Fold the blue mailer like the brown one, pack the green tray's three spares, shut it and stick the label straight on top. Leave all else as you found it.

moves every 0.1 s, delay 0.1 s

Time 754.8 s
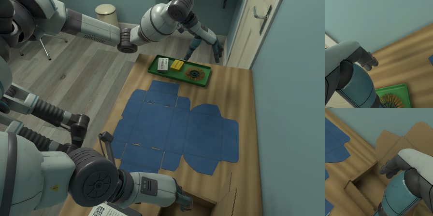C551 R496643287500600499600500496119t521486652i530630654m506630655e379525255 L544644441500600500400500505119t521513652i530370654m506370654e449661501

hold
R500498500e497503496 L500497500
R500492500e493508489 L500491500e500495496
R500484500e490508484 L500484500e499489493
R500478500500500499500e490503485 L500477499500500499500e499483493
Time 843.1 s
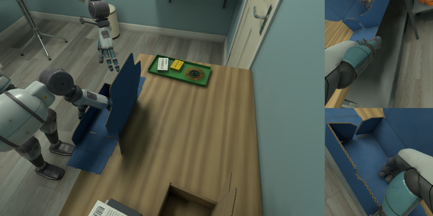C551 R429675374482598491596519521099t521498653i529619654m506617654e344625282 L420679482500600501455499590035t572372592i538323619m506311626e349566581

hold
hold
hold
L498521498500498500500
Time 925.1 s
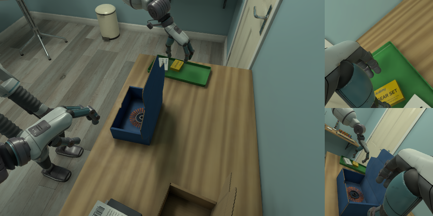C551 R438628331533587538556450566059t521518653i530598654m506598655e307584245 L519664467501600499410501543072t521488653i530396655m506396654e407584549

L504527499
L502521500
L501511500
L501503499
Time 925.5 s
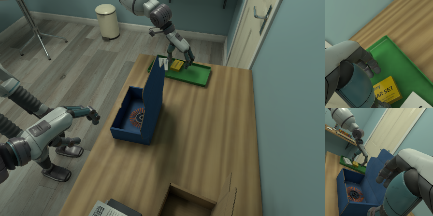C551 R439629331532587538556450566059t521518653i530598654m506598655e307584245 L520673467501600499410501543072t521488653i530396655m506396654e408588546

L504500498
L507501496
L508501496e507498494
L506500497
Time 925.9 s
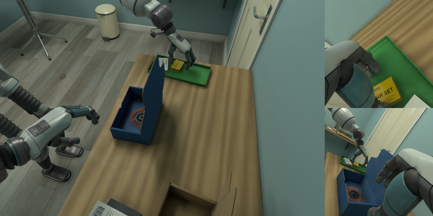C551 R438629331532587538556450566059t521518653i530598654m506598655e307584245 L522673465501600499410501543072t521488653i530396655m506396654e410588544

L500498500
L494499503
L494505504
L497511501
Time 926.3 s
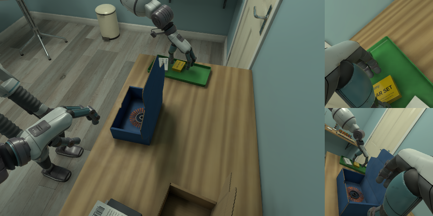C551 R438628331532587538556450566059t521518653i530598654m506598655e307584245 L521673466501600499410501543072t521488653i530396655m506396654e409587545

L500510500
L501504499
hold
hold
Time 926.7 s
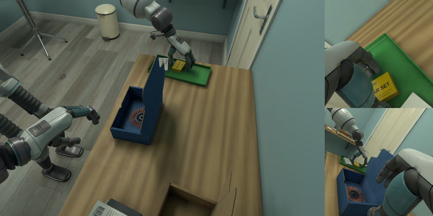C551 R439629331532587538556450566059t521518653i530598654m506598655e307584245 L521676466501600499410501543072t521488653i530396655m506396654e410589544

hold
hold
L500501500t500496500i500503500m500504500
L500502500t500495500i500505500m500505500
Lt500495500m500505500
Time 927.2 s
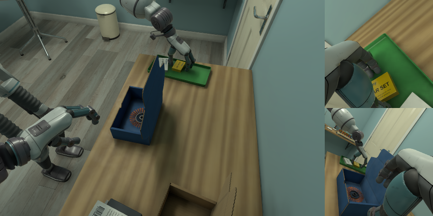C551 R438629331532587538556450566059t521518653i530598654m506598655e307584245 L521676466501600499410501543069t521487653i530397655m506398655e410589544

Lt500495500i500505500m500505500
Li500505500m500505500
Lt500496500i500505500m500505500
Lt500496500i500505500m500505500
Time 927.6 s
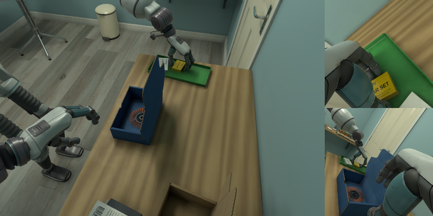C551 R438629331532587538556450566059t521518653i530598654m506598655e307584245 L521676466501600499410501543059t521483653i530404655m506404655e410589544

Lt500495500i500505500m500505500
Li500506500m500505500
Lt500495500i500506500m500505500
Lt500499500i500506500m500505500
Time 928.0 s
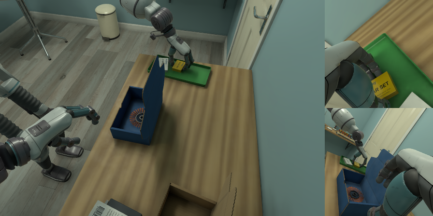C551 R438629331532587538556450566059t521518653i530598654m506598655e307584245 L521676466501600499410501543050t521481653i530410655m506410655e410589544

L500500500t500497500i500502500m500500499
L500493501t500493499i500503499m500500499
L500484501t501489498i500504498m500501499
L501474500t501489499i500505499m500503500
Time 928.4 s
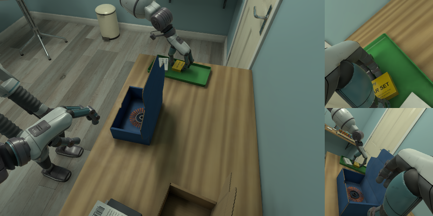C551 R439629331532587538556450566059t521518653i530598654m506598655e307584245 L521674466501600499410501543048t521480653i530411655m506411654e409588545

L500471500t501490499i500507499m500504499
L500480500
hold
hold
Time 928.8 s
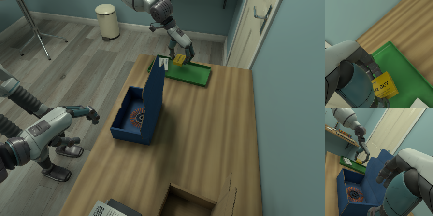C551 R438628331533587538556450566059t521518653i530598654m506598655e307584245 L521665466501600499410501543047t521479653i530411655m506411654e409585547

L501500500
L497497498500501500500
L482483491500507500500
L464469482500515499500e488483517
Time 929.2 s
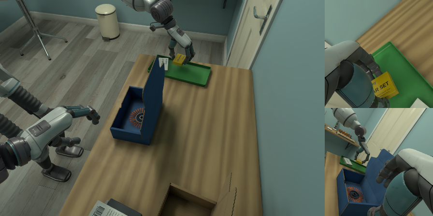C551 R439629331532587538556450566059t521518653i530598654m506598655e307584245 L520664465501600499411501545047t521479653i530411655m506411654e408584548

L454469474501522499500e487482517
L450480468501527500500e491489511
L452488464500530500500e495495506
L455491463500531500500
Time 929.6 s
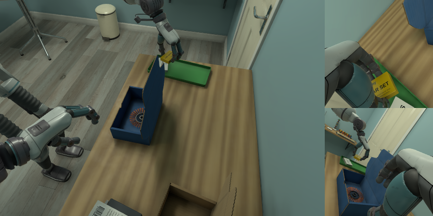C551 R438628331533586538556450566059t521518653i530598654m506598655e307584245 L501653454503600500430502572047t521479653i530411655m506411654e403578553

L460493465500531500500
L464495465500531500500
L470499464501531500500
L474501461501530500500
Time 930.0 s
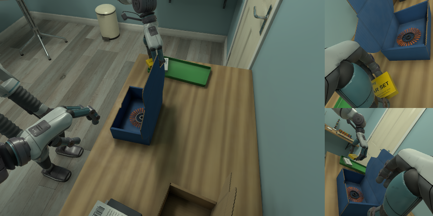C551 R438629331532587538556450566059t521518653i530598654m506598655e307584245 L485650439505600500468502595047t521479653i530411655m506411654e406580550

L478502452500526500500e525509471
L481503443500521500500e529509465
L486502437500513500500e531509460
L489503436500505501500e529510458
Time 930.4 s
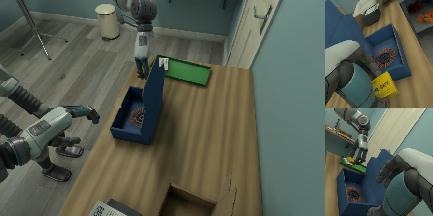C551 R439629331532587538556450566059t521518653i530598654m506598655e307584245 L476651418506600499503501600047t521479653i530411655m506411654e418584536

L492500435e527508457
L491501436e526507455
L491502436e524507454
L493503438e521507453
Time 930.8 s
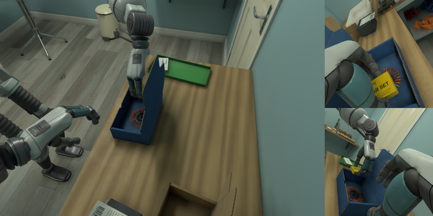C551 R438629331532587538556450566059t521518653i530598654m506598655e307584245 L472652391505600499505501600047t521479653i530411655m506411654e429587517

L496513447e516511457
L499525460e509515465
L503539478e502521477
L507542492e497521487
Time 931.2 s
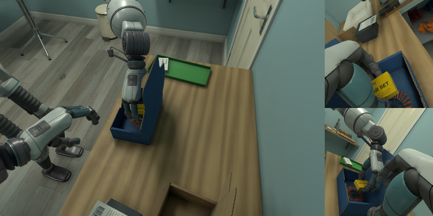C551 R438629330532587538556450566059t521518653i530598654m506598655e307584245 L471659370504600499505501600047t521479653i530411655m506411654e434593501

L505539501e495519494
L503524502
L500511501
hold
